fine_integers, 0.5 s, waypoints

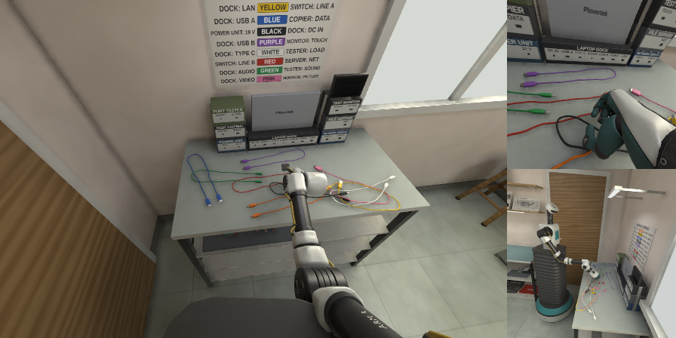R 620 -128 826, 14 41 -90, 94 -33 -1, 7, tips 17 31 107, 18 62 107, 6 43 74, -10 40 66, -22 39 60. Base. Head 1 46. Camera 78 -1 1499, 68 2 -73, 2 -100 0
61990,-12834,82573,-23092,-16335,-5268,656,1716,3124,10665,1812,6227,10748,625,4335,7436,-987,4043,6633,-2163,3923,5990,0,0,0,220,8046

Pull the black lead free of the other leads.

62095,-12508,80885,-23114,-16338,-5288,673,1711,3107,10670,1767,6228,10773,622,4336,7446,-987,4042,6639,-2146,3925,6001,1,10,-2,223,8033
